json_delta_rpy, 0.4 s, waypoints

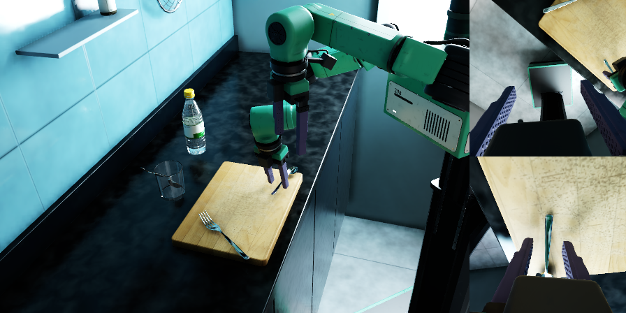R 389 -212 46, -22 -12 -97, 49 -87 0, 36. L 464 -10 316, 0 0 -100, 0 -100 0, 80. Camera 861 695 813, -30 -78 -55, -91 40 -7

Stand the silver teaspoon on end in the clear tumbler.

{"right": {"position": {"x": -2.1, "y": -1.2, "z": -11.4}, "rotation": {"roll": 0.0, "pitch": -0.3, "yaw": 0.2}}, "left": {"position": {"x": 0.0, "y": -0.3, "z": 0.1}, "rotation": {"roll": 0.0, "pitch": -0.1, "yaw": 0.0}}}
